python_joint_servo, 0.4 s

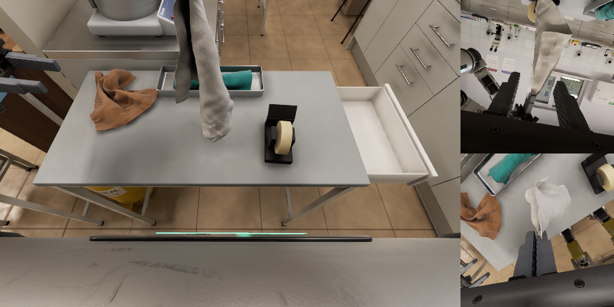R joints 137 0 -107 77 132 -84 94, 403 70 1164, 14 3 -99, -41 -91 -9, 2. L joints 29 79 -38 83 163 -89 81, 380 327 1021, 0 -99 -14, 100 0 0, 45. Torso joints 399. Base. Head 0 62. Camera 104 0 1253, 47 0 -88, 0 -100 0
right.servo_j([2.383, -0.005, -1.864, 1.339, 2.306, -1.460, 1.642])
right.gripper.move(0.002)
left.servo_j([0.503, 1.385, -0.659, 1.454, 2.853, -1.548, 1.410])
left.gripper.move(0.045)
torso.move(0.399)
base.move(0.000, 0.000, 0.000)
head.move(0.002, 1.083)

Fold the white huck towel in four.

right.gripper.move(0.005)
head.move(0.005, 1.081)
